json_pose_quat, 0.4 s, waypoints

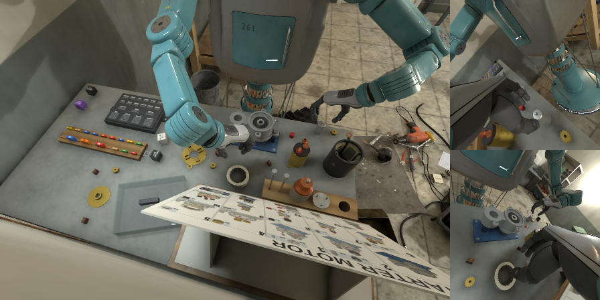R 535 5 133, 0 0 -100, -63 78 0, 35, tips 15 22 124, 21 72 125, 4 72 125. L 308 263 90, 0 -2 -100, 20 98 -2, 43, tips 15 -18 125, 24 -76 125, 6 -75 126. Base. Camera 847 83 668, -49 -16 -85, -26 97 -4
{"right": {"position": [0.535, 0.005, 0.133], "rotation": [0.001, -0.332, 0.943, 0.000], "gripper": 0.035, "thumb": [0.015, 0.022, 0.124], "index": [0.021, 0.072, 0.125], "middle": [0.004, 0.072, 0.125]}, "left": {"position": [0.308, 0.263, 0.090], "rotation": [0.001, 0.098, 0.995, -0.010], "gripper": 0.043, "thumb": [0.015, -0.018, 0.125], "index": [0.024, -0.076, 0.125], "middle": [0.006, -0.075, 0.126]}, "base": [0.000, 0.000, 0.000]}

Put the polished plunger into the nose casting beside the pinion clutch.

{"right": {"gripper": 0.036, "thumb": [0.015, 0.021, 0.124], "middle": [0.004, 0.073, 0.126]}, "left": {"position": [0.308, 0.262, 0.054], "rotation": [-0.004, 0.098, 0.995, -0.009], "gripper": 0.031, "thumb": [0.016, -0.028, 0.124], "index": [0.024, -0.070, 0.125], "middle": [0.006, -0.069, 0.125]}}
